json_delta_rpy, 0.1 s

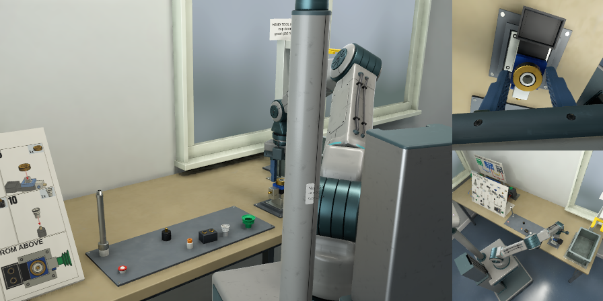R 618 -147 90, 0 -1 -100, -76 -65 0, 45. Base. Camera -665 463 610, 91 -30 -29, -31 -95 1

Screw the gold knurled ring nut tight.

{"arm": {"rotation": {"roll": 0.2, "pitch": 0.0, "yaw": 11.3}}}
